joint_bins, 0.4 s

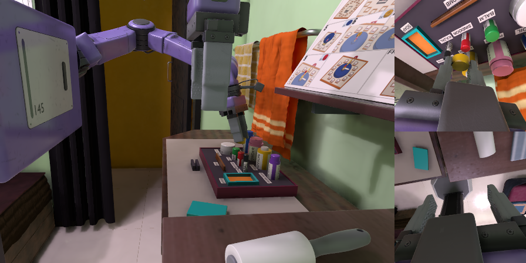R joints 151 46 54 119 -19 -101 89, 390 -167 297, 0 0 -100, 0 -100 0, 94. L joints 122 47 48 100 93 59 -15, 570 208 134, 25 -22 -94, 65 76 0, 30. Torso joints 682. Base. Camera 331 -499 333, 14 96 -25, 99 -14 4

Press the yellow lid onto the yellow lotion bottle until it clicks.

128 128 128 128 128 128 128 255 111 94 135 81 132 131 160 0 128 128 128 128
